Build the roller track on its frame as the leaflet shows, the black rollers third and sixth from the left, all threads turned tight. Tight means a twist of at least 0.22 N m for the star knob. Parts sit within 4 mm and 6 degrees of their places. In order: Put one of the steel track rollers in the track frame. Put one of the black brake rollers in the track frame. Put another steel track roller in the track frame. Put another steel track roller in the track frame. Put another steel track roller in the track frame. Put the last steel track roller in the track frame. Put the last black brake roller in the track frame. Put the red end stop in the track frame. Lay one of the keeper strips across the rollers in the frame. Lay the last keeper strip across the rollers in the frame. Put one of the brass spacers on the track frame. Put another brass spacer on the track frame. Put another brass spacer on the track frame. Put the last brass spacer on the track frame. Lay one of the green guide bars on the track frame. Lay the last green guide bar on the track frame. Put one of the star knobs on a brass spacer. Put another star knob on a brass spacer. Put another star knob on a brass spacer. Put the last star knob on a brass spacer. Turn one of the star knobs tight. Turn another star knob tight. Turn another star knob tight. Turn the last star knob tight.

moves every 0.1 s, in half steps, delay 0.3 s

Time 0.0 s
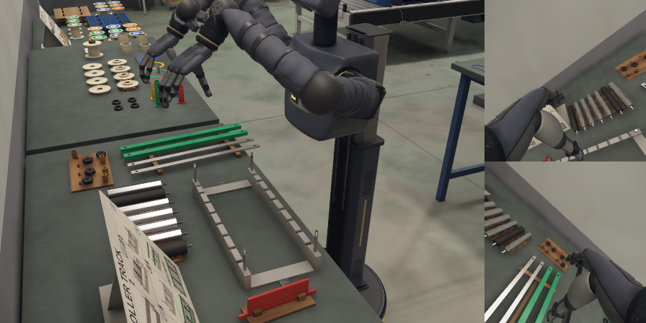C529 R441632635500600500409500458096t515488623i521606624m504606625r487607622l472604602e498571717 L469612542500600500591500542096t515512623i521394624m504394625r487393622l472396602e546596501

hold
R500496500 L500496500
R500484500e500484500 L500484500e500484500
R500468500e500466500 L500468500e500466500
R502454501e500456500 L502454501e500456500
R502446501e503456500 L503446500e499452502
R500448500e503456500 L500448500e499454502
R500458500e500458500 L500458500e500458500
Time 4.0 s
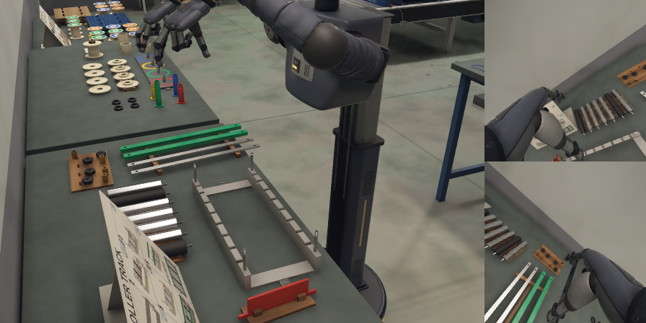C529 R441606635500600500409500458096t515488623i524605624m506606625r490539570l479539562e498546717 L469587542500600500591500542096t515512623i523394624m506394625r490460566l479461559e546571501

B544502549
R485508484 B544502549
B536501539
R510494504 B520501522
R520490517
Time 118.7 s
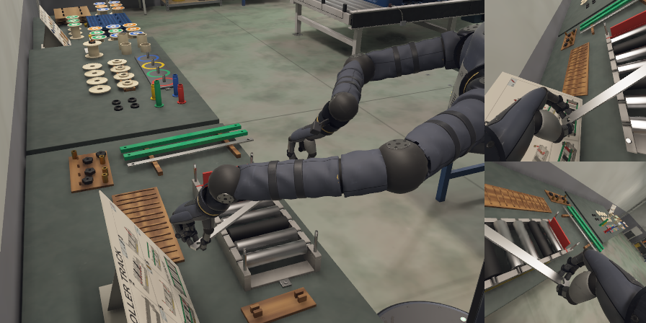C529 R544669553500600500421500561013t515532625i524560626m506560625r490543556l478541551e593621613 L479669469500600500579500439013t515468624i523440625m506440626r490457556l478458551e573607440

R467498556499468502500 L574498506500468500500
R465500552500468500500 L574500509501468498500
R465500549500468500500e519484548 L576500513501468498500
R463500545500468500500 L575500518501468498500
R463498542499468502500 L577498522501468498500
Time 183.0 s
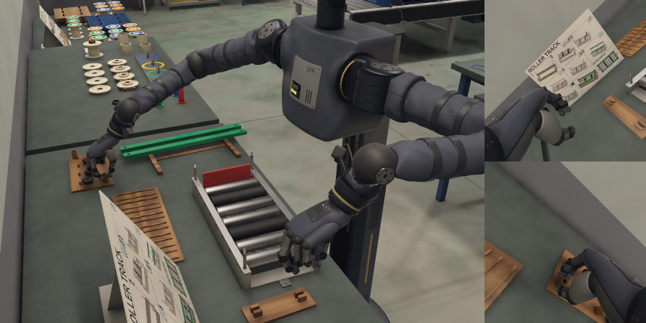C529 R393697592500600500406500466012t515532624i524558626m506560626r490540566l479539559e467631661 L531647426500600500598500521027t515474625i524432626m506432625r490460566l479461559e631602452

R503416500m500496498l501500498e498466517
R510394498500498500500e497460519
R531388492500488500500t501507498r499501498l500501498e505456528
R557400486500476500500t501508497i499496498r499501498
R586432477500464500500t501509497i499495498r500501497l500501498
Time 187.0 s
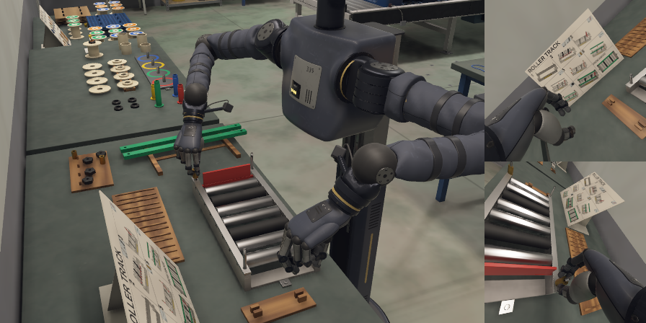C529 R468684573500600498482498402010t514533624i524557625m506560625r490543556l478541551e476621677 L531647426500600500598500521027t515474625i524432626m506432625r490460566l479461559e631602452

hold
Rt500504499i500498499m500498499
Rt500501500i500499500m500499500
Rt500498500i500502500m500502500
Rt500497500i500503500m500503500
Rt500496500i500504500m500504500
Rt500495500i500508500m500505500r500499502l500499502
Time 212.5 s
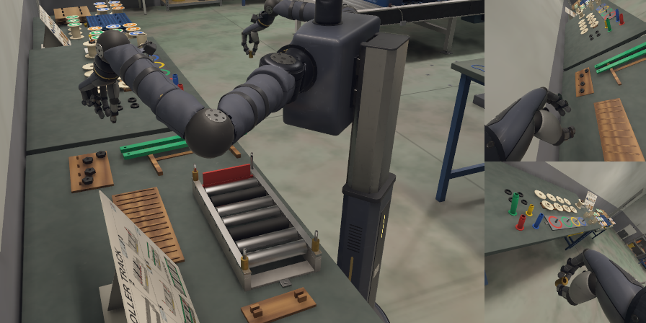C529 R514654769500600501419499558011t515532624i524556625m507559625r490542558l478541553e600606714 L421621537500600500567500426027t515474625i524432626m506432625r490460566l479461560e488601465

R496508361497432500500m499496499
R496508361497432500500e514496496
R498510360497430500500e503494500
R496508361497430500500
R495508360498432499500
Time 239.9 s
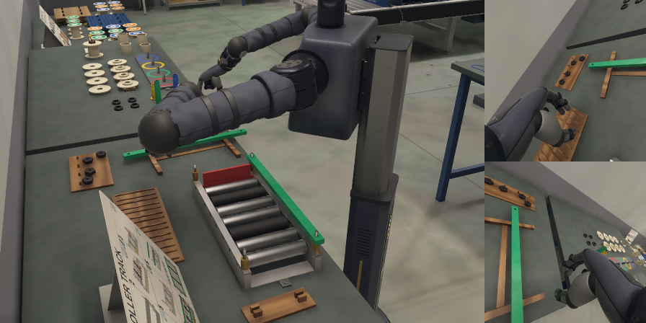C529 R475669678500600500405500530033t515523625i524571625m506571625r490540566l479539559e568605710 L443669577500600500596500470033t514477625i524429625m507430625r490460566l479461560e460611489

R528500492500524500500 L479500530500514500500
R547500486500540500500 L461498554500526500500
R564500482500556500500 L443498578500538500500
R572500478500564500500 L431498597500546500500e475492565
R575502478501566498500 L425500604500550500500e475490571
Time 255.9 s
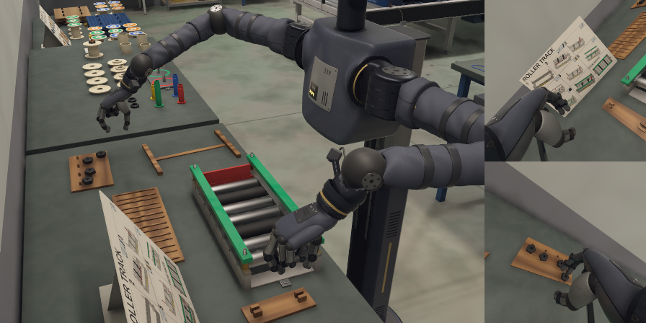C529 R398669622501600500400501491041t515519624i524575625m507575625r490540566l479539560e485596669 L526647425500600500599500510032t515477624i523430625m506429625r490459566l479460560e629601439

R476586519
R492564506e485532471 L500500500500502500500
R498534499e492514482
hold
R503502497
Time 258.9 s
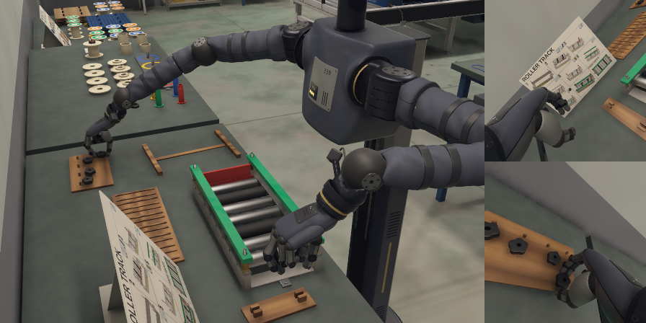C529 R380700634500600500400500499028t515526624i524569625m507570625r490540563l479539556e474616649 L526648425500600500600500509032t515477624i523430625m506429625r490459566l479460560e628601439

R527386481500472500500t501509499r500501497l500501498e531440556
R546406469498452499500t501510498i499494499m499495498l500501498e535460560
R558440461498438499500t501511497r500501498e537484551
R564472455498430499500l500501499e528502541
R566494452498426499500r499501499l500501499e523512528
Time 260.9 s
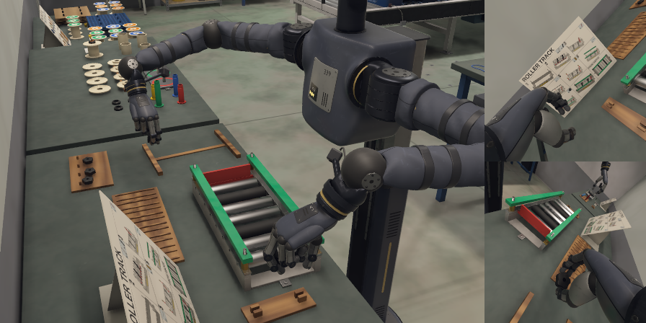C529 R436667595499600500551501414027t515526624i524569626m506569625r490542556l478542551e480606662 L526648425500600500600500509032t515477624i523430625m506429625r490459566l479460560e628602439

R568500453501428498500t501510498i499493498m501495499r500501500e475502449
R565500453500428500500e473496442
R564500455500430500500
R561500458501436498500
R543510469501454498500
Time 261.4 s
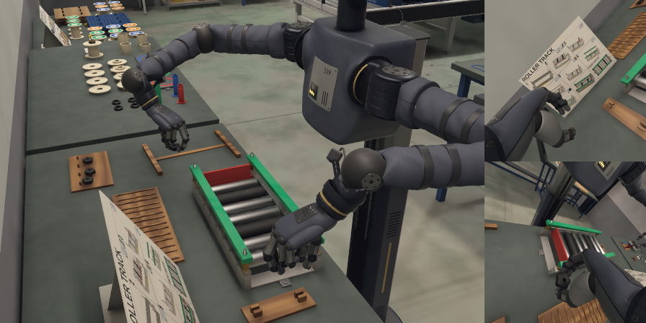C529 R454668582500600500594500466027t515526624i524568626m506569625r490543556l478542551e473606650 L526648425500600500600500509032t515477624i523430625m506429625r490459566l479460560e628601439

R524518481500472500500
R511516494498488499500
hold
hold
hold
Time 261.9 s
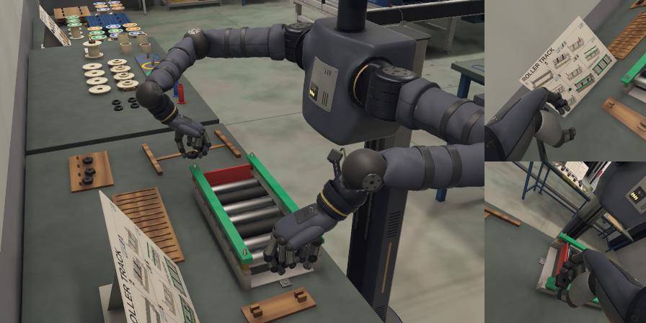C529 R467670573499600500599501515028t514526624i524568625m507569625r490543556l478542551e469607637 L526648425500600500600500509032t515477624i523430625m506429625r490459566l479460560e628601439

R500508500500500497500
R500518503500500494500
R500520503
R499516502
R500510500
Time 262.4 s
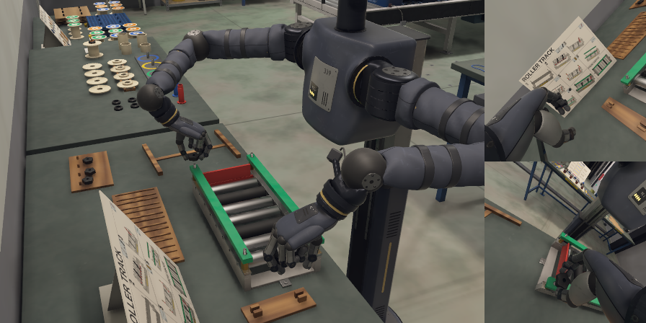C529 R467671573501600500599499516028t514526624i524568625m507569625r490543556l478542551e469608636 L526648425500600500600500509032t515477624i523430625m506429625r490459566l479460560e628601439

hold
hold
hold
R500506500
R501512498
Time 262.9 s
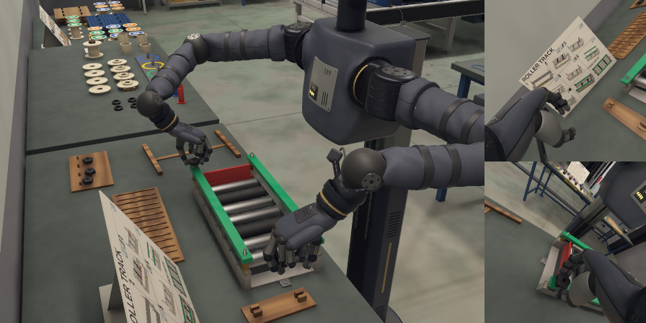C529 R467675573503600500599497516028t514526624i524568625m507569625r490543556l478542551e469610636 L526648425500600500600500509032t515477624i523430625m506429625r490459566l479460560e628601439

R501510498500510500500
R500502500500522500500e504494517
R500502500499544502500
R500502500499566502500t502512497
R502502501500590500500e529504576
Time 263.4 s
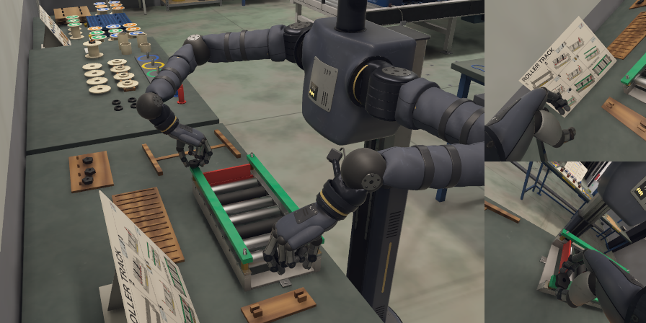C529 R468676573503600500599498511028t514526624i524568625m507568625r490543556l478542551e469611636 L526648425500600500600500509032t515477624i523430625m506429625r490459566l479460560e628601439

R502502501498608499500
R502502501498616499500e549490596
R502502501499616502500
R502502501499600502500e546482569
R502502501497584500500
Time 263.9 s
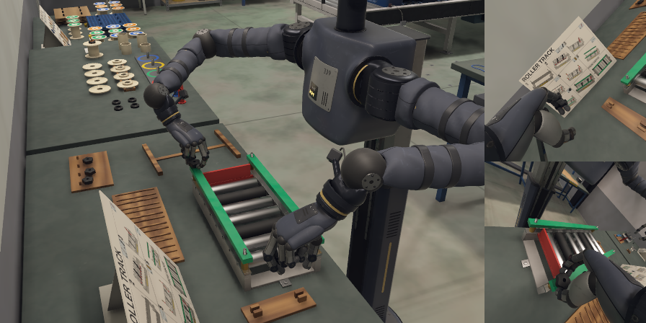C529 R468676573501600498579498439027t514526624i524568625m507568625r490543556l478542551e475611652 L525648425500600500600500509032t515477624i523430625m506429625r490459566l479460560e628601439

R500502500498578499500t504511498i498494499e528476538
R500502500500570500500
R502502501500562500500
R502502501500558500500
R502502501500558500500
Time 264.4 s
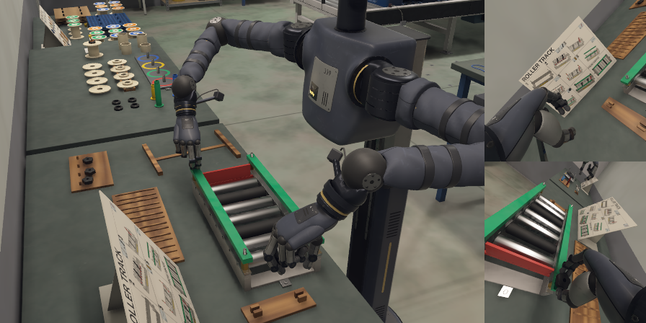C529 R468676573499600498507499400028t514526624i524568625m507569625r490543556l478542551e486605669 L526648425500600500600500509032t515477624i523430625m506429625r490459566l479460560e628601439

R503504500500564500500
R503504500500568500500e495522490
R503502500499570502500
R501502498502582501500
R501504498502598501500
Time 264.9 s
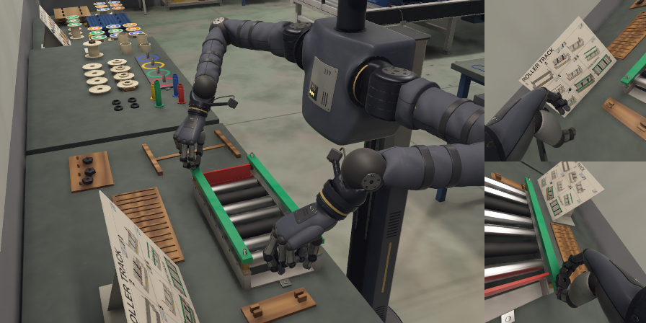C529 R468676573499600499452498413027t515526624i524568626m507569625r490543556l478542551e489606672 L526648425500600500600500509032t515477624i523430625m506429625r490459566l479460560e628601439

R501502498502610501500e443546410
R501502498500616500500
R500502497502604501500e453544390
R501502498503580500500
R501502498503550500500e481514443
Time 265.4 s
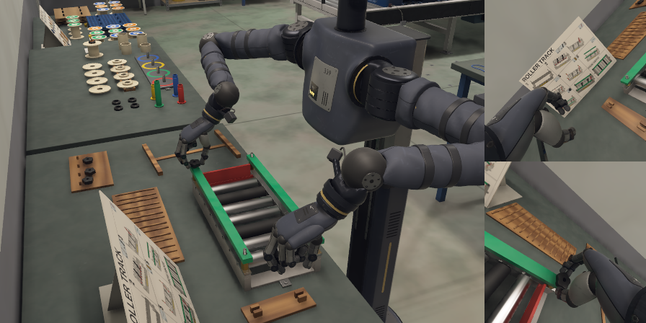C529 R468676573498600500402498480028t515526624i524569626m507569625r490543556l478542551e480615660 L526647425500600500600500509032t515477624i523430625m506429625r490459566l479460560e628601439

R500502500503522500500
hold
hold
Rt501508498i499495498m500496498
Rt500503500i500498500m500499500
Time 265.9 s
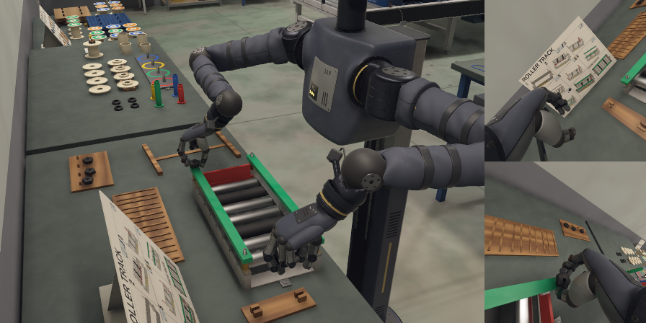C529 R468676573498600501405498532028t515526624i524569626m507569625r490543556l478542551e473622642 L526648425500600500600500509032t515477624i523430625m506429625r490459566l479460560e628601439

Rt500499500i500501500m500501500
Rt500498500i500502500m500502500
Rt500497500i500503500m500503500
Rt500496500i500504500m500504500
Rt500495500i500504500m500505500r500498503l500499504
Rm500502500r500499503l500499503
Ri500501500r500498507l501498506
Rr500500504l500499503
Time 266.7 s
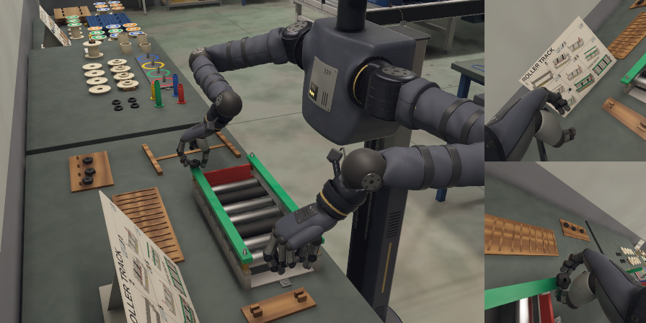C529 R468677573498600502405498531036t514522625i524573626m507573625r490543556l478542551e473622641 L526648425500600500600500509032t515477624i523430625m506429625r490459566l479460560e628601439

Rr500500504l500500503
Rr500500502l500500502
Rr500500502l501499502
Rl501499502
Rr500499501
R502498501r500499501
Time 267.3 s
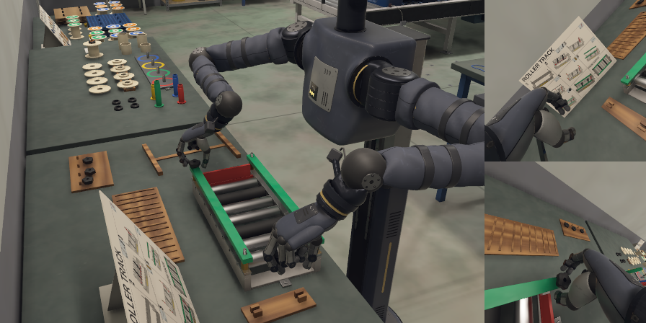C529 R468677573498600502405498531041t514519624i524575626m507575625r490541564l478539558e473622641 L526648425500600500600500509032t515477624i523430625m506429625r490459566l479460560e628601439

R500484500r500499501e494480498
R500470500e490462494
R500464500e488454495
R500468500e490456496
R500480500e494472498
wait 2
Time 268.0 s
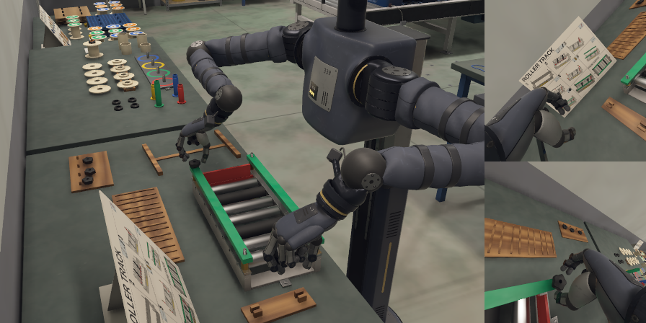C529 R468671573498600502405498531041t514519624i524575626m507575625r490540566l479539559e471616641 L526648425500600500600500509032t515477624i523430625m506429625r490459566l479460560e628601439

hold
B500500504
B501500515
B502500532
L503500497 B503500548
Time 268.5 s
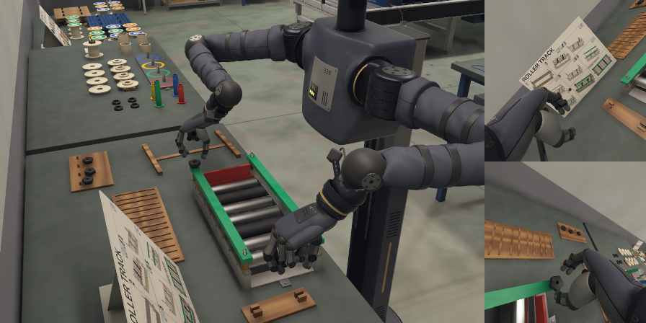C529 R468669573498600502405498531041t514519624i524575626m507575625r490540566l479539559e471612640 L526648425500600500600500510032t515477624i523430625m506429625r490459566l479460560e628601439

R501500496 B504500559
L505500497500498500500 B505500566
B505500568
R500500500 B504500566
B504500559
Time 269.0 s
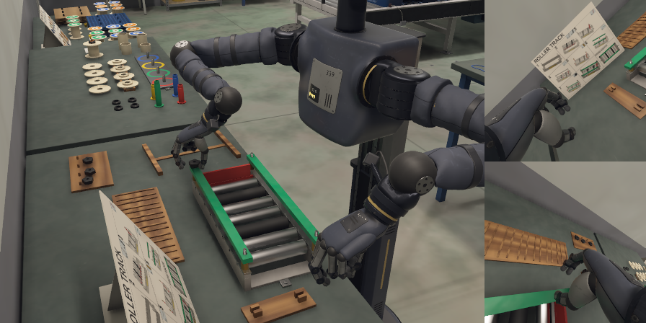C529 R468669554498600502401498516041t514519624i524575626m507575625r490540566l479539559e461612624 L548648417500600500597500525032t515477624i523430625m506429625r490459566l479460560e644601445

B503500548
L499500502 B502500533
R497500503 L496500502 B501500516
R498500506 L493500502500502500500
hold
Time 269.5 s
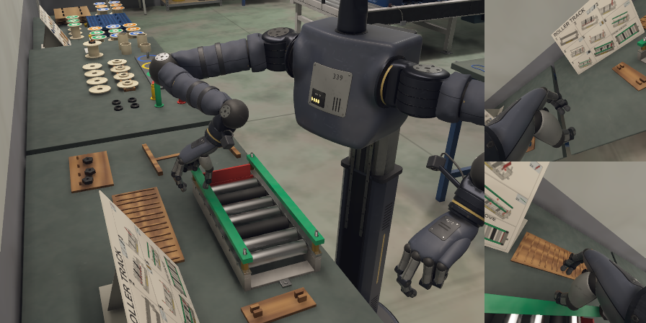C529 R472669527498600501400498494041t514519624i524575626m507575625r490540566l479539559e450612593 L580648412500600500589500546032t515477624i523430625m506429625r490459566l479460560e669601462

R499500502
hold
L503500500
hold
hold
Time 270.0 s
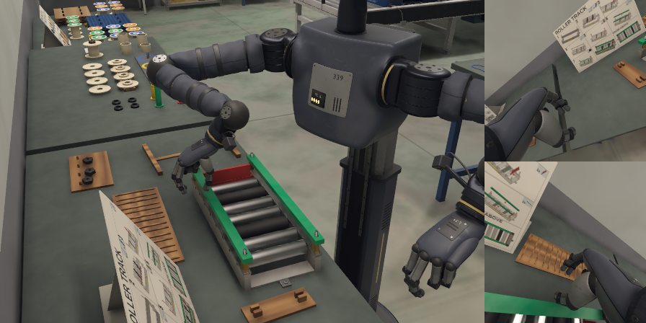C529 R472669526498600501400498493041t514519624i524575626m507575625r490540566l479539559e449612590 L581648412500600500588500547032t515477624i523430625m506429625r490459566l479460560e672601463

R481500518500506500500e497476516
R461500538500512500500e493468547
R439498561498522499500e498476578
R420500579498528499500
R408500590500530500500
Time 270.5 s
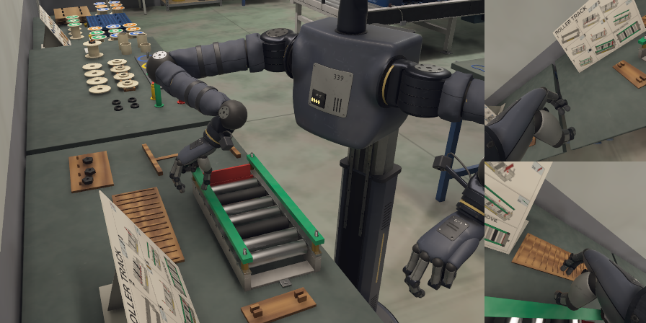C529 R469669529497600501400497496041t514519624i524575626m507575625r490540566l479539559e448610591 L582648412500600500588500547032t515477624i523430625m506429625r490459566l479460560e672601463

R407498591500532500500
R407498591500532500500e527484600
R407498591500532500500e530482587
R405498590500532500500
R405500590500532500500
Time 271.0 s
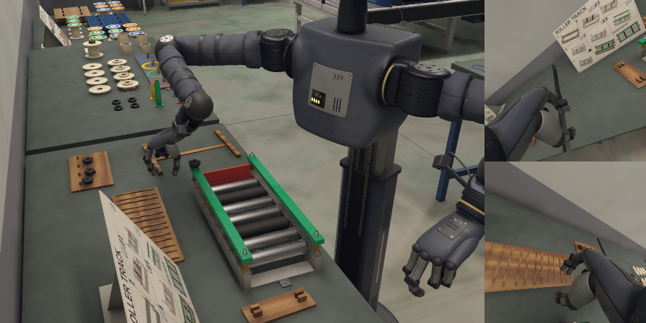C529 R447669551499600501403499523041t514519624i524575626m507575625r490540566l479539559e450606618 L582648412500600500588500547032t515477624i523430625m506429625r490459566l479460560e672601463

R406500593500534500500
R406500593499534502500
R405498590500532503500
R407498591502532501500
R407498591500532500500
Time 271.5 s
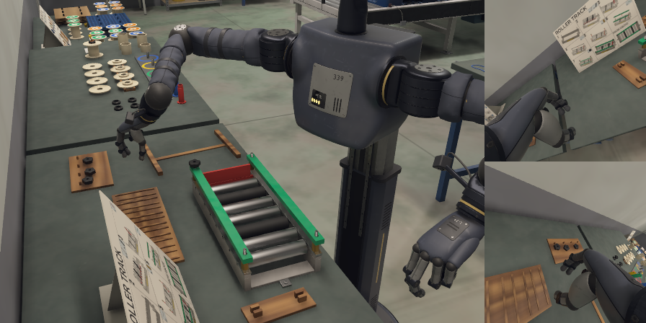C529 R421669575500600501414500551041t514519624i524575626m507575625r490540566l479539559e459603638 L582648412500600500588500547032t515477624i523430625m506429625r490459566l479460560e672601463

R405500590499532502500
R405500590500532503500
R408502590502532501500e486498480
R408514587500532500500e478500465
R413532581499530502500
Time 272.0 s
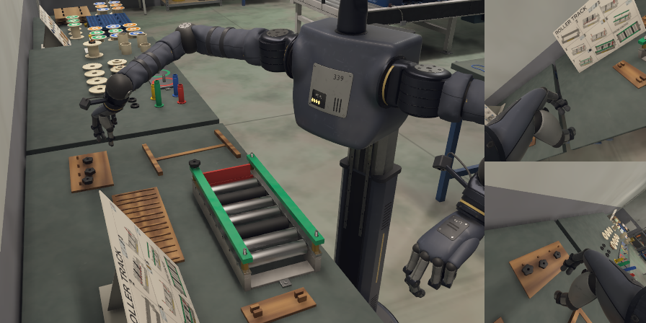C529 R395668600500600500433500575041t514519624i524575626m507575625r490540566l479539559e462603643 L582648412500600500588500547032t515477624i523430625m506429625r490459566l479460560e672601463

R432566563500522503500
R455590543502514501500
R476584521502508501500
R490562505
R500534497
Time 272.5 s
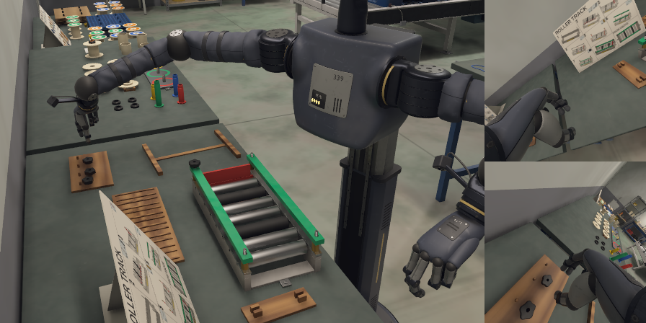C529 R373679621501600500455501589041t514519624i524575626m507575625r490540566l479539559e456606633 L582648412500600500588500547032t515477624i523430625m506429625r490459566l479460560e672601463

hold
R501500498502500501500
hold
R498504499
R499520502500504500500
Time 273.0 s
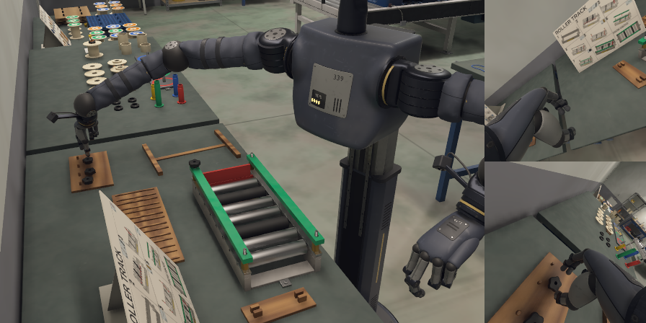C529 R371690623500600500457500590041t514519624i524575626m507575625r490540566l479539559e454612626 L582648412500600500588500547032t515477624i523430625m506429625r490459566l479460560e672601463

R500538503500506500500
R500546503
R500542503
R500524500
hold
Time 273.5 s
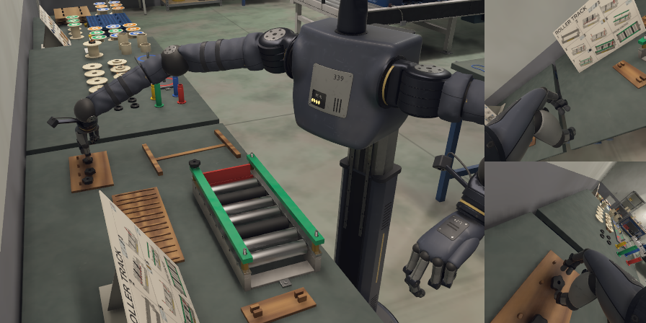C529 R371695623500600500459500591041t514519624i524575626m507575625r490540566l479539559e453615623 L582648412500600500588500547032t515477624i523430625m506429625r490459566l479460560e672601463

hold
hold
R500500500
Rt501506500i500494500m500495500
hold
Ri500494500m500495500
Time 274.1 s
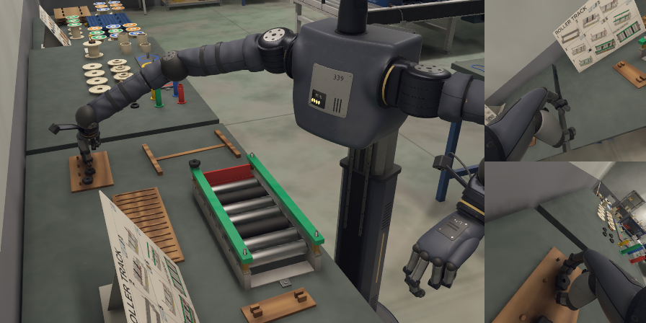C529 R371700624500600500459500591041t514519624i524575626m507575625r490540566l479539559e453618620 L582648412500600500588500547032t515477624i523430625m506429625r490459566l479460560e672601463

Rt500505500i500494500m500495500
Rt500499500i500494500m500495500
Rt500503499i499498499m500499499
Rt501508498i499498499m500498499r500500499l500501499
Rt501514497i499497499m500498499r500500497l501500497
